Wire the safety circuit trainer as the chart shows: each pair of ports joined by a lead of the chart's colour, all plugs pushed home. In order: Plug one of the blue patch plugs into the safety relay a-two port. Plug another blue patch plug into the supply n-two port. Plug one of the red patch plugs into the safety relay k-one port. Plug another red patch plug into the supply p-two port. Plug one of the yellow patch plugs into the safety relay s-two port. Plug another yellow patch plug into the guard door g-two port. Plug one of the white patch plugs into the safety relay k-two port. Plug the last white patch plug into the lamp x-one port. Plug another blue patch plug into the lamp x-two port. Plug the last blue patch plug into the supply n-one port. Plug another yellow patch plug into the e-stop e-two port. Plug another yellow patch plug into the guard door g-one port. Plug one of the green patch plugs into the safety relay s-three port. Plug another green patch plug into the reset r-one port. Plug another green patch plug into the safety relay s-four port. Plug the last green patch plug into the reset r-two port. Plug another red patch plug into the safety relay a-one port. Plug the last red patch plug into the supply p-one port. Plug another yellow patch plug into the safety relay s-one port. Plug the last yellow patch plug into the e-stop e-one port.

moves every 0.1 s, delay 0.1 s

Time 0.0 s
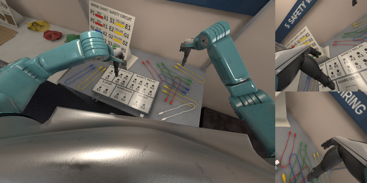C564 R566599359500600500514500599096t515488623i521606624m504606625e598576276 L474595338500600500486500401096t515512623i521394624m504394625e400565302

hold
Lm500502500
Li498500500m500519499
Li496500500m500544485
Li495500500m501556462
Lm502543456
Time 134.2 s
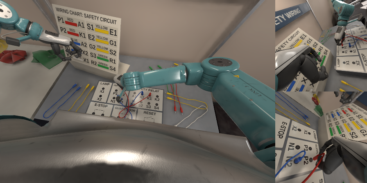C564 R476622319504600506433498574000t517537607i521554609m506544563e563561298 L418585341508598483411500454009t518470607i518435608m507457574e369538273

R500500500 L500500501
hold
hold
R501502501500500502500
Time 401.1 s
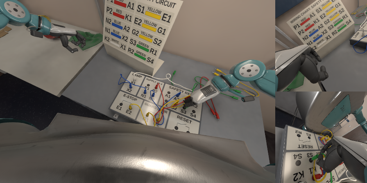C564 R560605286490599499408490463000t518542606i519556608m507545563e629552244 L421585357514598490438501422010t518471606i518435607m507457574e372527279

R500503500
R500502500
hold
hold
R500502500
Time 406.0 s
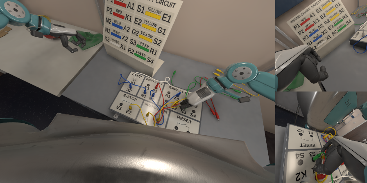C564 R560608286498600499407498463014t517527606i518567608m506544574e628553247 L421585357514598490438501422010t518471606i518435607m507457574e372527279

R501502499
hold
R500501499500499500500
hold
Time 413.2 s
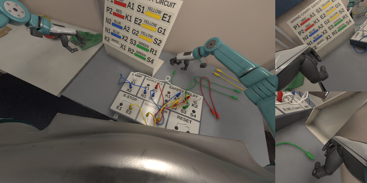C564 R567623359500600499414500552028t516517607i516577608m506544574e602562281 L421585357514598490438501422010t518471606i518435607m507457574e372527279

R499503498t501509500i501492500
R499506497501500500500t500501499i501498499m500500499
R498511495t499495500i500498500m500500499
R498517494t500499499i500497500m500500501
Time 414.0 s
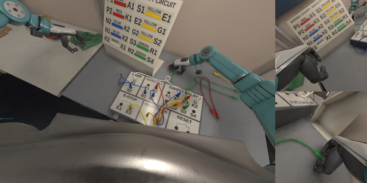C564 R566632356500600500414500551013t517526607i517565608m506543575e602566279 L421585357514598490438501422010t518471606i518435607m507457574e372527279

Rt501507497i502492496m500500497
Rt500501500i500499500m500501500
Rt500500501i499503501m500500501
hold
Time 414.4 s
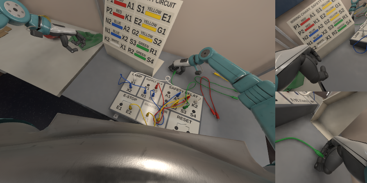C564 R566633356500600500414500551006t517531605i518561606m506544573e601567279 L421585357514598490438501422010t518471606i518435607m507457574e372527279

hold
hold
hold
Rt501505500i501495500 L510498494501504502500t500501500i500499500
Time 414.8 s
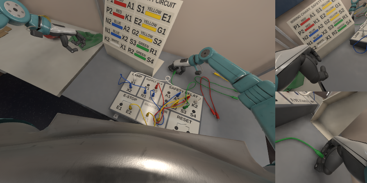C564 R566633356500600500414500551009t517530606i518564608m506543574e601567279 L421585357514598490438501422010t518471606i518435607m507457574e372527279

R500501500 L521495488502509504500
L530494483503514506500
Rt500502500i500495500 L536494480504517506500
Rt500499500i499500500 L540495478504518506500
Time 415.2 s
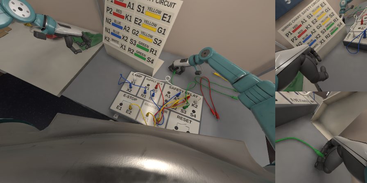C564 R566633356500600500414499551003t518534607i518560608m506543574e601567279 L431583352506599492427499432011t518472606i518435607m507457574e373527280

R500500500t500499499i500498499m500500499 L540495478505518506500
R500496499t500502497i501496497m500500497e501500500 L540496478505518506500e509489512
R500489498499500500500t500505497i501494497e506494499 L540496477506518506500
R499482496496499500500m500500497 L539495477506517505500
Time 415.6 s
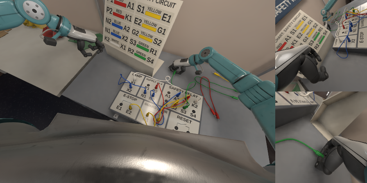C564 R565632355500600500414500551002t518534605i519558607m506543572e601567279 L447581342495600499412495454011t518472606i518434607m507457574e375524284

R498476492492497501500t501506498i501494498m500500497 L539496478506517504500
R495471486488496502500m500500497 L539496478506518504500
R494467480484495503500m500500497 L539496477506518503500e519487519
R493467475482495502500t500507497i501494498m500500497 L539496477507518503500
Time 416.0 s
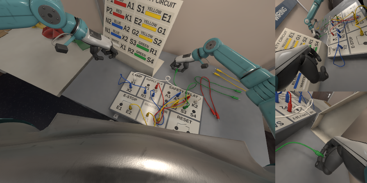C564 R564621350498599487412505547001t518534606i519557607m506543569e604562280 L464579333490599511403492478011t518472606i518434607m507457574e381519291

R492468473482495502500m500500497 L539497478507518503500
R491471471483495501500 L539497478507518502500
R491472470483496501500t501507497m500500497 L539497478507518501500
R491474468483497501500 L538497478508518501500e528488518
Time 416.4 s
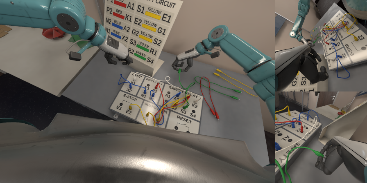C564 R561608338498593462409514538001t517534606i519557608m506543566e604556282 L481578324490597524401489503011t518472606i518434607m507457574e391514300

R491475467483497501500e505491500 L538497478508518500500e532488517
R491477467482497500500m500501499 L538497478507518500500e532489516
R490478467483497499500 L538497478507518499500
R490481465483498499500 L538498478507518499500
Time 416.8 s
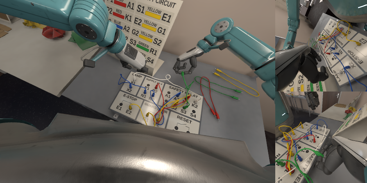C564 R557596323500581441407522530001t518535606i519557608m506544563e607552281 L497576315497593536405486528011t518472606i518434607m507457574e405509308

R490481465484498499500 L538497479508518499500
R490483464484498499500 L537497479508518498500
R490486464484499498500 L537497478507518497500
R489491464484500498500e505501493 L537498479507518497500e537496506
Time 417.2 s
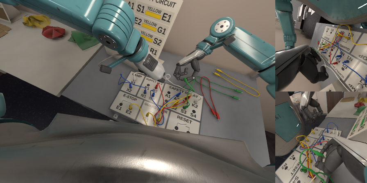C564 R553588307504565424407530521001t518535606i519557608m506544563e609552279 L514574306510588546415484550011t518472606i518434607m507457574e421507313

R490497465485500498500e505502493 L538498479507518497500e537496504
R493504474488499498500 L537499479507518496500e537499502
R496510486492500498500 L537500480506518496500
R498508495496500499500 L537499481506518495500
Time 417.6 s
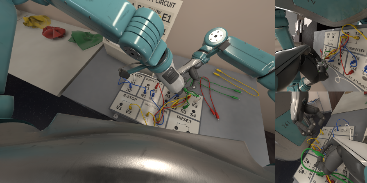C564 R549587294506549413408537514001t518535606i519557608m506544563e611554277 L531574298527582550430481569011t518472606i518434607m507457574e437506315

R500504499 L536500481506518495500
R500501500 L528501486504514496500
L519502492503509497500
L509501497502505498500
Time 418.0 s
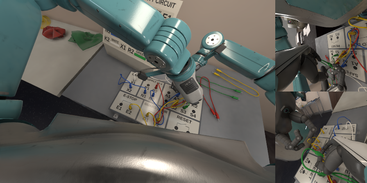C564 R549589293506547412408537513001t518535606i519557608m506544563e610555276 L545574291542577548447479582011t518472606i518434607m507457574e450508315

L503501499
hold
hold
hold
L501502502500498499500
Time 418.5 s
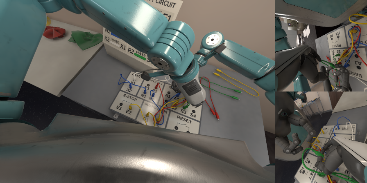C564 R549589293506547412408537513001t518535606i519557608m506544563e611555276 L547574290545576547449478583011t518472606i518434607m507457574e452509315

L501503502500495498500
L501505502500494498500
L501505502500494497500e500506502
L501506501500493497500
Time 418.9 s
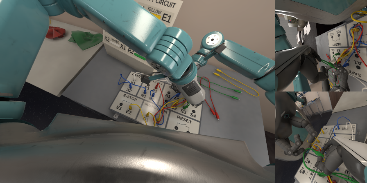C564 R549589293506547412408537513001t518535606i518557608m506544563e611555276 L547576291543575550443480579011t518472606i518434607m507457574e452511315

L501506501500493497500
L500506501500493497500
L500506501500493497500
L501506501501493497500
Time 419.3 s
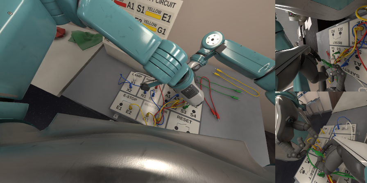C564 R549589293506547412408537513001t518535606i518557608m506544563e611555276 L547578292541573555434483573011t518472606i518434607m507457574e452516317

R500500500 L501506501501494497500i500501501
L501507501501495497500
L501508502501496498500
Ri501493496 L501508503
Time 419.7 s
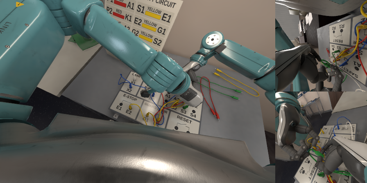C564 R549589293506547412408537513001t518535606i518557608m506544563e611555276 L548580292540571558428485568011t518472606i518434608m507457574e453523318

L502508504500499500500
hold
hold
hold
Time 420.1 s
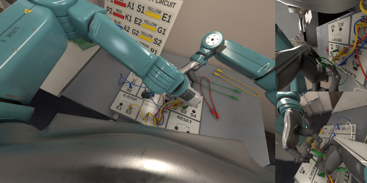C564 R549589293506547412408537513001t518535606i518557607m506544563e611555276 L548583293539570559426485566011t518472606i518435608m507457574e454526318

hold
Li500500499
hold
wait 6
Rt502506498
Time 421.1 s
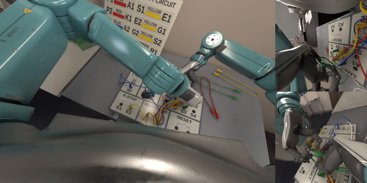C564 R549589293506547412408537513001t518535606i518557607m506544563e611555276 L548583293539570559426485566011t518472606i518435607m507457574e454526318

hold
hold
hold
hold
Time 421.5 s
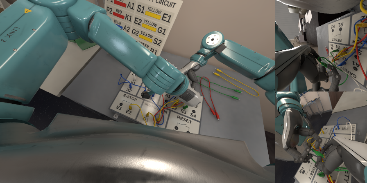C564 R549589293506547412408537513001t519534607i519557607m506544563e611555276 L548583293539570559426485566011t518472606i518435607m507457574e454526318

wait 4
Lt500496500i500503500
Lt500495500i500504500
Li501504500
Li501505500
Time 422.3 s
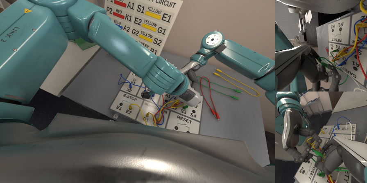C564 R549589293506547412408537513001t519534607i519557607m506544563e611555276 L548583293539570559426485566009t518470606i518436607m507457574e454526318

Lt500498500i501505500
Li500505500
Lt500498500i500505500
Lt500497500i500505500
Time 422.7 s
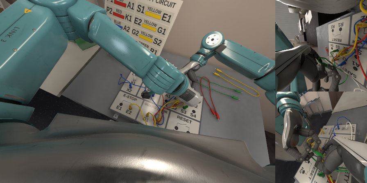C564 R549589293506547412408537513001t519534607i519557607m506544563e611555276 L548583293539570559426485566001t518466606i519442608m507457574e454526318

Lt500497500i501505500
Lt500500499i500501499
Lt501497498i501504498m500500498
Lt501496497i501505497m500500497
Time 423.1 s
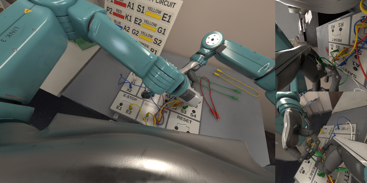C564 R549589293506547412408537513001t519534607i519557607m506544563e611555276 L548583293539570559426485566000t518464607i519446608m507457574e454526318

Lt501495498m500500497
Rt500507497i501494497 Li501505497m500500497
Lt500494497i501506497m500500497
Lt500493497m500500497
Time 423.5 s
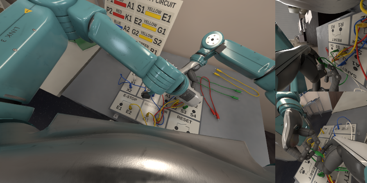C564 R549589293506547412408537513001t519534607i519557607m506544563e611555276 L548583293539570559426485566000t518464606i519446608m507457571e454526318

Li501507496m500500497
Lt501492496m500500497
Li502508495m500500497
Rt500505498i501496498 Lm500500497
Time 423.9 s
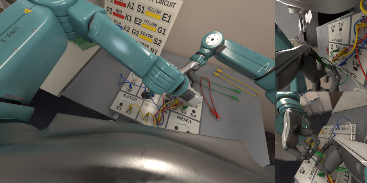C564 R549589293506547412408537513001t518534607i519557607m506544563e611555276 L548583293539570559426485566000t518464606i519446608m507457567e454526318

Rt500501500i500499500 Lt501492496m500500497
Rt500499500i500501500
Rt500498500i500501500 Lt500491495i499509494m500499498
Rt500498500i500502500
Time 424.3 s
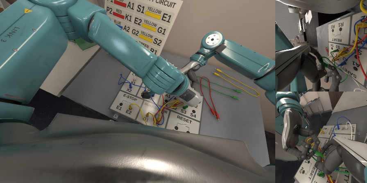C564 R549589293506547412408537513003t518533607i518558607m506544563e611555276 L548583293539570559426485566000t518464606i522446608m507457564e454526318

Rt500497501i499502500 Lt501490495i500510494m500499499
Rt500495501i499504500 Lm500499500
Rt500497499
Rt500499499i500503500m500500501
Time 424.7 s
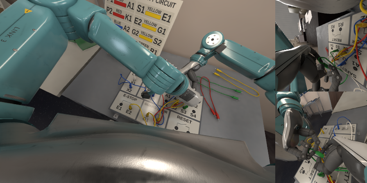C564 R549589293506547412408537513009t518529608i518561607m506544563e611555276 L548583293539570559426485566000t517464606i520446608m507455563e454526318

Rt500501499i500502500m500499505 Li501511494
R500499501m500500506
R499497506m500500506 Lt502489494
R500494512m500500506
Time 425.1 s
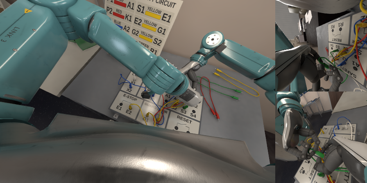C564 R549589293506547412408537513009t518529607i518564607m506544568e611555277 L548583293539570559426485566000t517464607i519447609m507455563e454526318

R505491520501501501500t499500500m500499505
R510489524503503501500 L500500498499501500500
R515491522507506501500m500500502 L500501493497503502500
R518494518510508502500 L500502488494505504500
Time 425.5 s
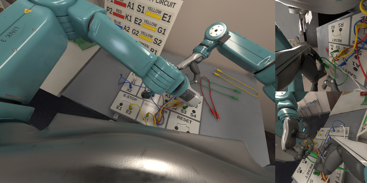C564 R551585302503550413408536517009t518529607i518564607m506543573e608553280 L548583293539571558427486567000t517464607i519447609m507455563e454526318

R521495516511509502500 L500503482491507506500
R523496515511510501500 L500504478489508507500
R524497514511510501500 L499505478489508507500
R524498512511510500500 L499506478489509508500e509494497
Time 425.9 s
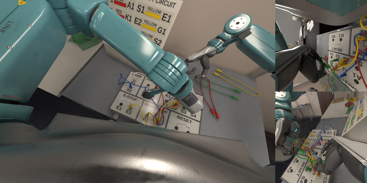C564 R559584309492562422411530533009t517529607i518564607m506543574e614550275 L548585286538580546434488574000t517464607i519447609m507455563e456522317

R524498512511510499500 L500507478490509508500e510504498
R525498512512510499500 L501507478490509509500e511515499
R526499511512510499500 L500509478490510510500e511526500
R527500510511511498500 L500511479490510510500e511533499
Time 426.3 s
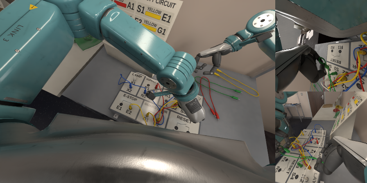C564 R570583315480575437418522553009t517529607i518564607m506543574e620548268 L548589274531591527447493585000t517464607i519447609m507455563e461523316

R526499510511511497500 L500513480491510510500e514536496
R526499510512511497500 L500514481491510511500e515536493
R527500510512512496500 L499517483491510511500e517536490
R528500509511512495500 L500518486492510511500e517534488
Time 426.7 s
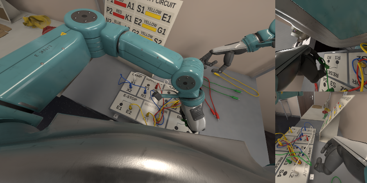C564 R580583320475584452427516567009t517529607i518564607m506543574e626546259 L547594266521597512460498591000t517464607i519447609m507455563e466538314

R528500509511512495500 L500518489494509509500e515532487
R528500509511513494500 L500517493496507507500e512527488
R528500508511513494500 L500514497498504504500e506520491
R528501508511513493500 L500510499e502514494
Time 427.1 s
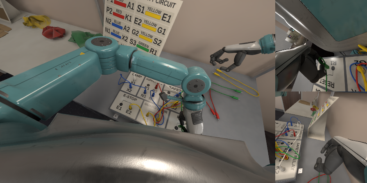C564 R594584325475593474444508582009t517529607i518564607m506543574e630543250 L547602261508600500473503596000t517464607i519447609m507455563e472551309

R528501508510514492500 L500506500e499510497
R527501507509513493500 Le499507498
R523502506506508495500 L500501500
R518501505503504497500
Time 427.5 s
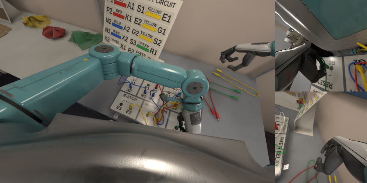C564 R605584329482598491461501592009t517529607i518564607m506543574e632541241 L547604261507600499473502596000t517464607i519447609m507455563e473556307

R510501503
hold
R501500500
hold
